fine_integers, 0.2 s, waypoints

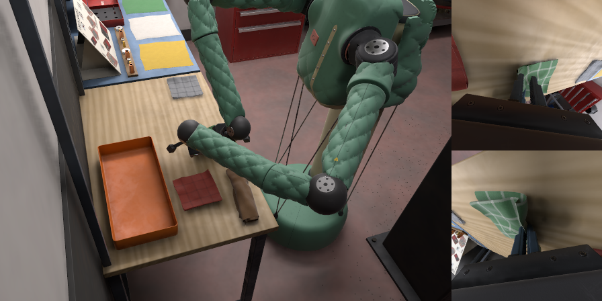R 622 114 877, 33 -46 -82, 0 87 -49, 4. L 692 125 904, -21 -47 -86, 0 -88 48, 14. Base. Camera 966 1176 2011, -25 -65 -72, -95 31 5
62154,11437,87706,-1178,27218,-7059,426,69247,12516,90447,26259,-696,-2741,1423,0,0,0

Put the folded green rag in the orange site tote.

62283,11185,88506,-1197,27357,-6652,0,69554,13468,90947,26234,-672,-2685,3423,-7,3,-2
